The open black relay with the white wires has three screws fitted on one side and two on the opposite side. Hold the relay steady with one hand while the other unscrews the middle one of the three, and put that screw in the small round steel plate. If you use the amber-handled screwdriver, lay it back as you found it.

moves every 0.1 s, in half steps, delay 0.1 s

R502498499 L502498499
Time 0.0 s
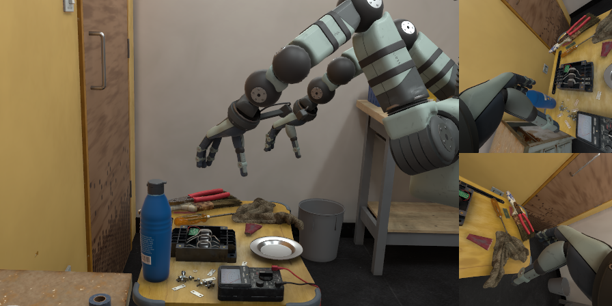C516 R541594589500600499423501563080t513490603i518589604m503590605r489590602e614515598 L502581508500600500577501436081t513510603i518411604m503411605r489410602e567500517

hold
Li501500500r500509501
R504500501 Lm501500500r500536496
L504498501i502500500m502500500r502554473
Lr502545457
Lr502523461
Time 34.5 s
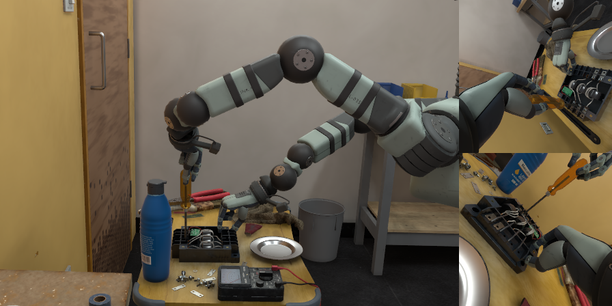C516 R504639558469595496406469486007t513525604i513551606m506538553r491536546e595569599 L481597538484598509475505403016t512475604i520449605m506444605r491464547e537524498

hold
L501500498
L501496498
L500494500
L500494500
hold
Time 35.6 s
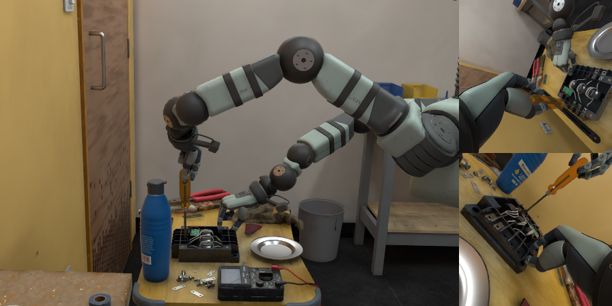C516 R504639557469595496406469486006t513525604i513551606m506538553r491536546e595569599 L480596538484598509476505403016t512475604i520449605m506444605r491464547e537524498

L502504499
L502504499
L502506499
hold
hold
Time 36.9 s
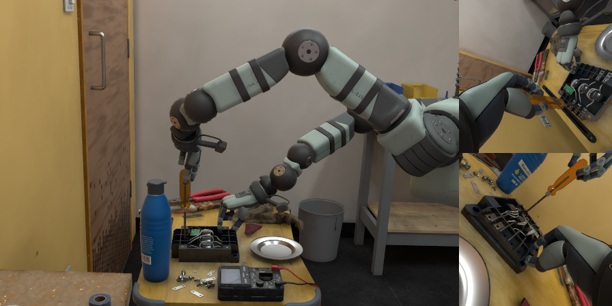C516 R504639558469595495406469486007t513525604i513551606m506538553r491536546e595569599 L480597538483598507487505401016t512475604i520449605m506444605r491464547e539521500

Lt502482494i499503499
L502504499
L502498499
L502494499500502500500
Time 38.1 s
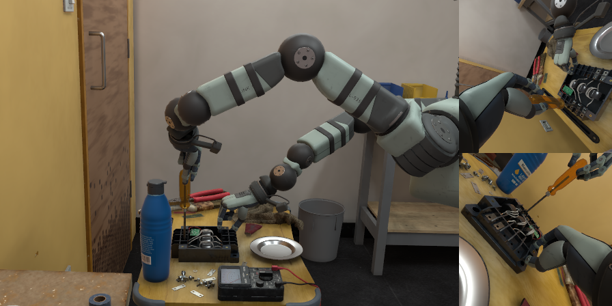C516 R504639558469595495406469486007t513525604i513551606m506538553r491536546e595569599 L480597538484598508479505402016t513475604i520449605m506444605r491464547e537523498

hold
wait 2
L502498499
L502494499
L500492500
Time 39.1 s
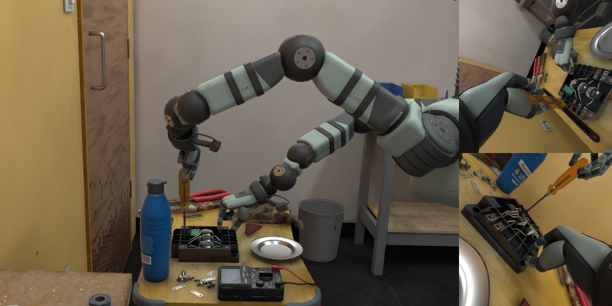C516 R504639558469595496406469486007t513525604i513551606m506538553r491536546e595569599 L480596538484598508479505402016t513475604i520449605m506444605r491464547e537523498

L504506499
L504506499
hold
hold
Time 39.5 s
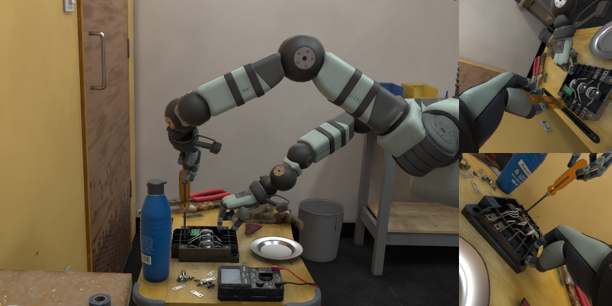C516 R504639558469595496406469487006t513525604i513551606m506538553r491536546e595569599 L480597538484598509479505402016t513475604i520449605m506444605r491464547e537523498

L502500499
L502494499
L500494500
L501494502
hold
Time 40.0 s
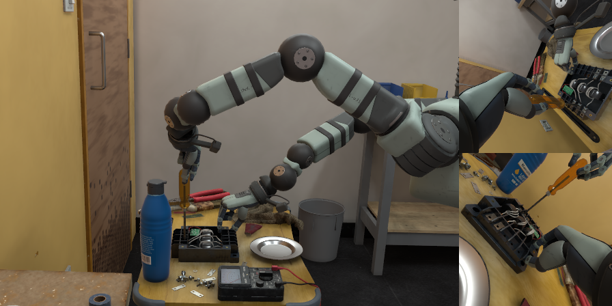C516 R504639558469595496406469486006t513525604i513551606m506538553r491536546e595569599 L480596538484598508479505402016t513475604i520449605m506444605r491464547e537523498

hold
hold
L504498501500488500500
L504498501500478500500
L504498501500482500500
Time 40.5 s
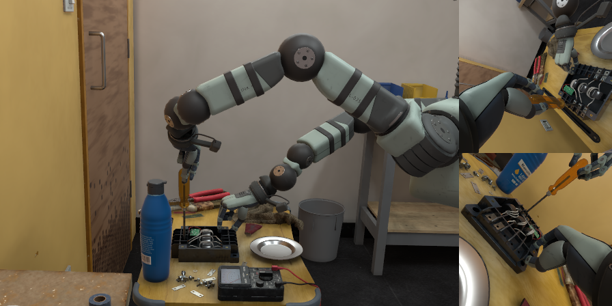C516 R504639557469595496406469486007t513525604i513551606m506538553r491536546e595569599 L480596538484598508481505402016t513475604i520449605m506444605r491464547e538522499

L504500501
L502504499
L502504499
L502504499
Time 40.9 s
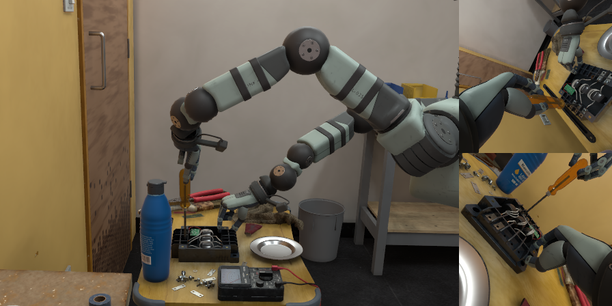C516 R504639558469595496406469487007t513525604i513551606m506538553r491536546e595569599 L480597539484598507489505401016t513475604i520449605m506444605r491464547e539520500

L502506499
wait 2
L502500499
L502494499
hold
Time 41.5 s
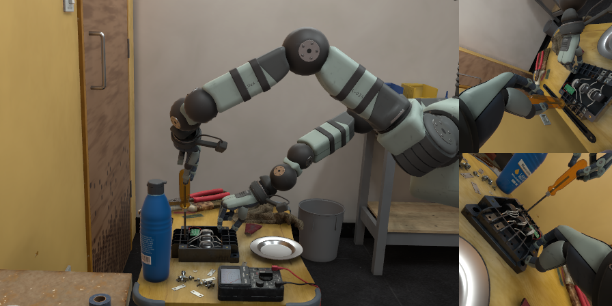C516 R504639558469595496406469487007t513525604i513551606m506538553r491536546e595569599 L480597539483598507489505401016t513475604i520449605m506444605r491464547e539520500

L501494502
hold
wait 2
L504498499
hold
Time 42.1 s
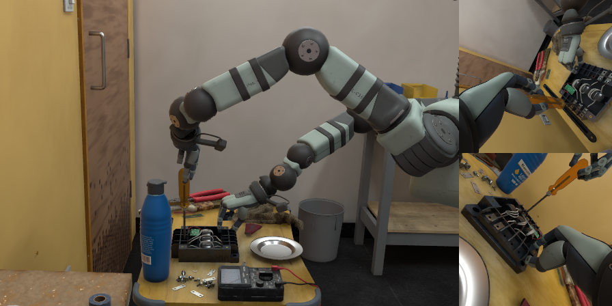C516 R504639558469595496406469487006t513525604i513551606m506538553r491536546e595569599 L480596539484598507489505401016t513475604i520449605m506444605r491464547e539520500

L502500499
L502504499
L502506501
L504506501
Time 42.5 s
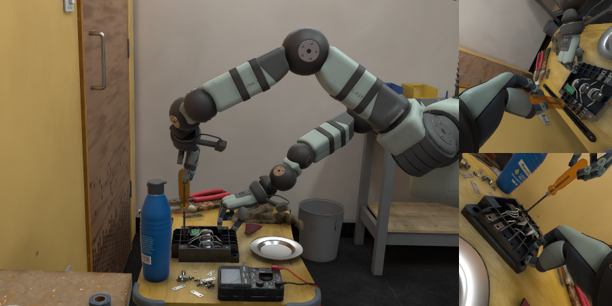C516 R504639558469595496406469486006t513525604i513551606m506538553r491536546e595569599 L480597538483598507489505401016t513475604i520449605m506444605r491464547e539520500

hold
hold
hold
L502506499500488500500
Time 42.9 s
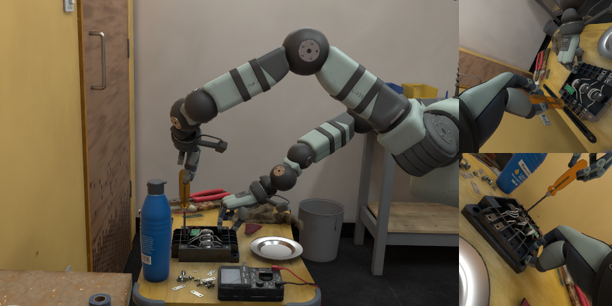C516 R504639558469595496406469487007t513525604i513551606m506538553r491536546e595569599 L480597539483598507489505401016t513475604i520449605m506444605r491464547e539520500

L502506499500474500500
L502506501498458501500
L503506503498446499500
L505506503498436499500
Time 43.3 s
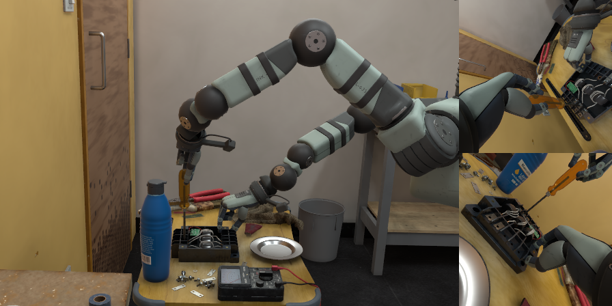C516 R504639558469595496406469487007t513525604i513551606m506538553r491536546e595569599 L480597539482598503510505401016t513475604i520449605m506444605r491464547e542516503

L502506501500430500500
L502506501500426500500
L503506503498426501500
L501506504498426501500
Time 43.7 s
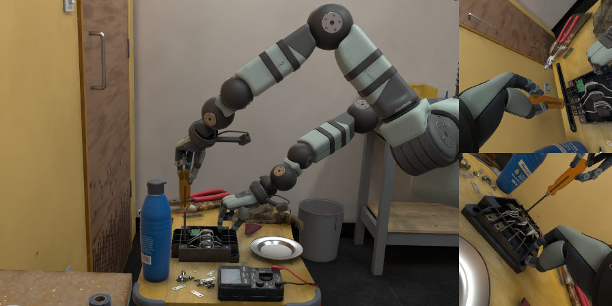C516 R504639558469595496406469487007t513525604i513551606m506538553r491536546e595569599 L480597539483598495556505417016t513475604i520449605m506444605r491464547e552509512

L501504504498426501500
L501504502500426500500
L501504502500428500500
L499504502500436500500t500482494m499514494
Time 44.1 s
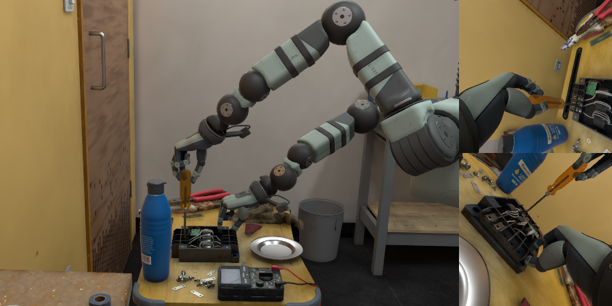C516 R504639558469595495406469487007t513525604i513551606m506538553r491536546e595569599 L480597540488598487590505456016t513475604i520449605m506444605r491464547e561507525

L499504504500446500500
L501504502500468500500
hold
hold
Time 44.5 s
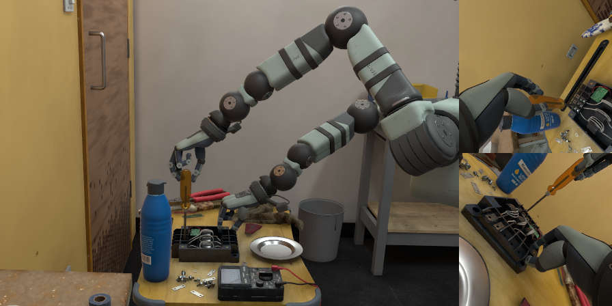C516 R504639558469595495406469487006t513525604i513551606m506538553r491536546e595569599 L480597540492598484599505486016t512475604i520449605m505444605r491464547e565509534

hold
L502504501498484499500
L501504502498466499500
L499504504500444500500
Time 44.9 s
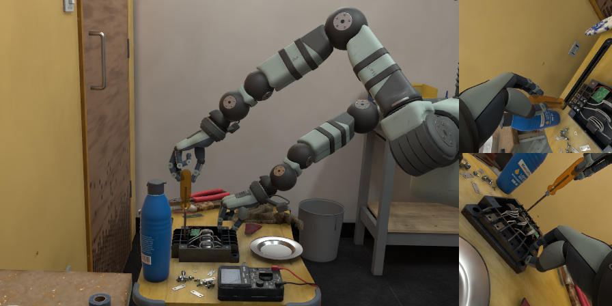C516 R504639558469595496406469487007t513525604i513551606m506538553r491536546e595569599 L479597540494598483600505493016t512475604i520449605m505444605r491464547e565510535

L499504502500426500500
L498504501500414500500
L496504501500408500500
L496504501500406500500
